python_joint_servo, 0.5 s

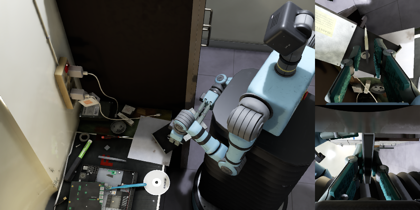R joints 2 -4 64 79 -86 -26, 285 45 743, -1 99 -14, 5 -14 -99, 11. L joints -5 -2 128 5 -112 7, 304 181 775, 20 -11 -97, -8 99 -13, 23. Torso joints 319. Camera -108 881 2258, 32 -45 -83, -82 -57 -2
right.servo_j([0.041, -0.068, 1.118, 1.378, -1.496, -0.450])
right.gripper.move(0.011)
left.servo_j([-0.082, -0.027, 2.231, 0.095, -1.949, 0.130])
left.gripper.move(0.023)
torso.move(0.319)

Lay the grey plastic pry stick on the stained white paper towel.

right.servo_j([0.040, -0.067, 1.118, 1.382, -1.497, -0.454])
right.gripper.move(0.000)
left.servo_j([-0.013, -0.029, 2.038, 0.105, -1.950, 0.151])
